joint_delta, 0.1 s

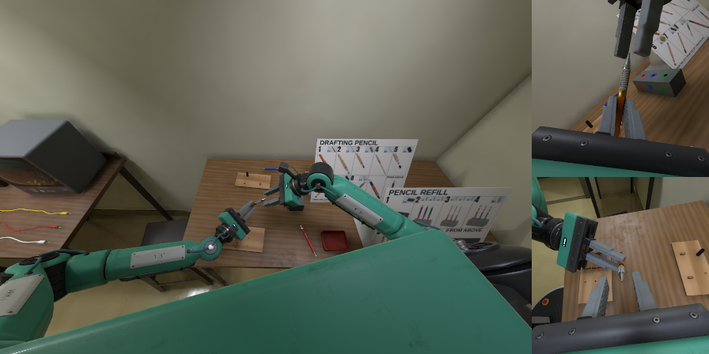R joints 13 41 -31 128 -117 66 153, 453 -106 196, 24 69 -68, 96 -28 5, 34. L joints 46 35 -102 112 -62 -39 -110, 468 -46 142, 64 -77 -9, -62 -44 -65, 12. Torso joints 740. Camera 128 -19 745, 60 -15 -78, -24 -97 0

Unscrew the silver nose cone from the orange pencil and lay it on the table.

R504489491493484504507490 L500500500500500500500488
